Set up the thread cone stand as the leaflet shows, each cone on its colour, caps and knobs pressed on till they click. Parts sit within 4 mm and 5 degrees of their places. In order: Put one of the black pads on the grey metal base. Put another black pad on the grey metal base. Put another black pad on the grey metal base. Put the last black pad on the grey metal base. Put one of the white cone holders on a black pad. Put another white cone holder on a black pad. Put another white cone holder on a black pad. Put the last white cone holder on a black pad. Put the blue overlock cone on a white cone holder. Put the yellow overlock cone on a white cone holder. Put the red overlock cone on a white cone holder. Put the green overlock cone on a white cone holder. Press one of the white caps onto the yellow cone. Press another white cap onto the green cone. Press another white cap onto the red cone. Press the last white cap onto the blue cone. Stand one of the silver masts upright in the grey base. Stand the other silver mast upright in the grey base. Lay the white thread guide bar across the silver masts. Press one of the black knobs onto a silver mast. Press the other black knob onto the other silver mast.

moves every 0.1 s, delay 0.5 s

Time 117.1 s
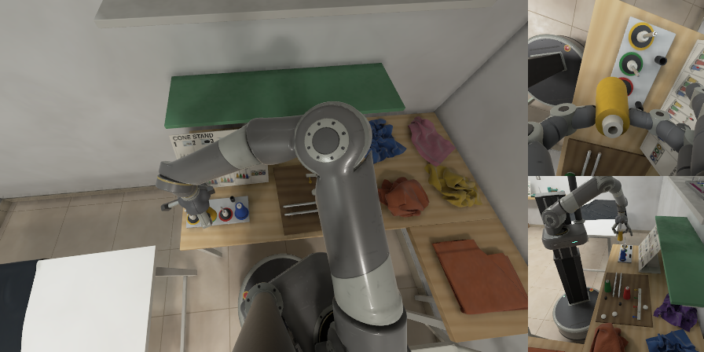C564 R440681307501600500463501593033t500467658i530596676m500522660r470595676e526559297 E559564

R498500502
hold
hold
R500509501501500502500
R501520501501500503500
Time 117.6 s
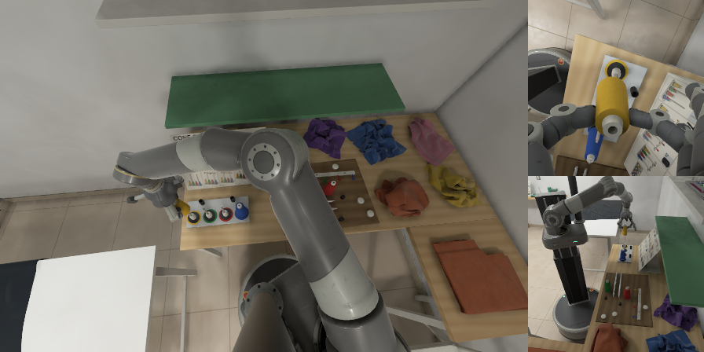C564 R415681312501600499464501593033t500467658i530595676m500522660r470595676e505572296 E559564

R502531501
R500538500
R499541499e493526506
R500539499e494526506
R501529501
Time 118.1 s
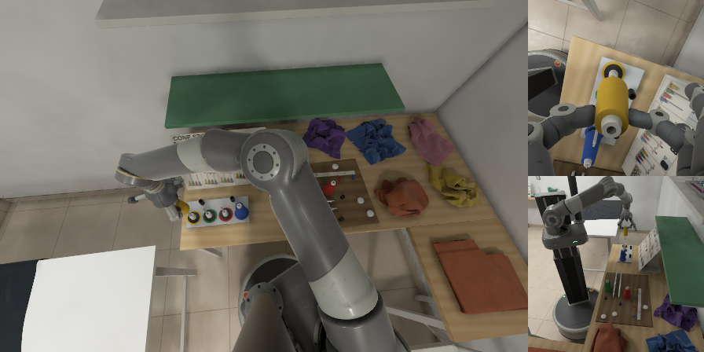C564 R415684313499600501464499593033t500466659i530595676m500522659r470595676e504573297 E559564

R501519500
R500514499
R500513499
R500512500
R501510500
